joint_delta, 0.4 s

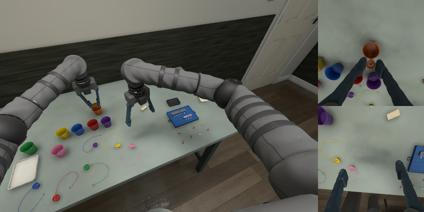R joints 76 14 -78 87 116 -120 82, 534 0 137, 0 0 -100, 48 -88 0, 124. L joints 71 25 -63 56 98 -112 79, 699 253 103, 7 2 -100, 29 -96 0, 23. Camera 99 -14 648, 68 -12 -72, -17 -98 0

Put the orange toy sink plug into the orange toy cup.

L504480504445480523457496
